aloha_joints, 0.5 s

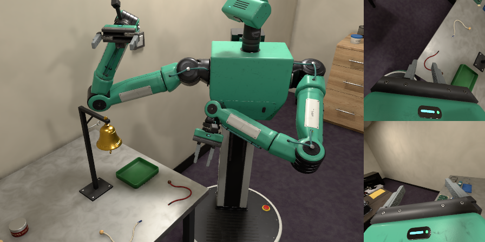R joints 34 70 42 133 -107 90 27, 393 -473 635, 100 1 -7, 1 -100 2, 110. L joints 69 -6 -89 117 -140 104 107, 370 -180 166, 49 -21 -85, -17 -97 15, 39. Torso joints 653. Camera 1403 -164 987, -85 -8 -52, -9 100 0
[1.211, -0.110, -1.559, 2.046, -2.448, 1.819, 1.860, 0.36, 0.594, 1.223, 0.730, 2.322, -1.860, 1.564, 0.477, 1.00, 0.653]

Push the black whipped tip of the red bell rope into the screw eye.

[1.206, -0.274, -1.736, 1.725, -2.291, 1.766, 2.088, 0.32, 0.592, 1.219, 0.731, 2.326, -1.862, 1.565, 0.477, 1.00, 0.654]
